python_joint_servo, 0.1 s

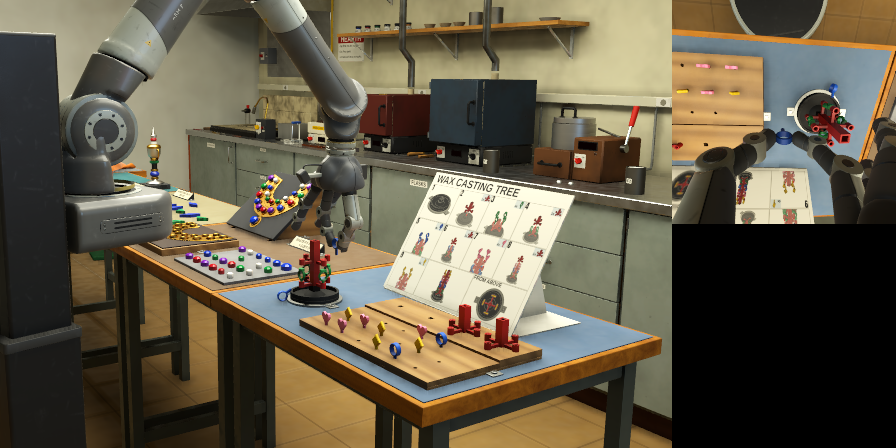R joints 12 28 -2 114 -4 45 -109, 541 -104 144, 1 6 -100, 21 98 6, 20, tips 0 -23 176, 30 116 164, 0 20 178, -30 115 164. Torso joints 832. Base. Camera -616 -1223 480, 71 68 -19, 70 -72 1
arm.servo_j([0.216, 0.496, -0.037, 1.982, -0.078, 0.778, -1.908])
arm.gripper.move(0.020)
arm.move_thumb(0.000, -0.023, 0.176)
arm.move_index(0.030, 0.116, 0.164)
arm.move_middle(0.000, 0.020, 0.178)
arm.move_ring(-0.030, 0.115, 0.164)
torso.move(0.832)
base.move(0.000, 0.000, 0.000)

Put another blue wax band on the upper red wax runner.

arm.servo_j([0.128, 0.525, -0.026, 1.906, -0.099, 0.825, -1.815])
arm.gripper.move(0.005)
arm.move_thumb(0.000, -0.021, 0.176)
arm.move_middle(0.000, 0.017, 0.177)
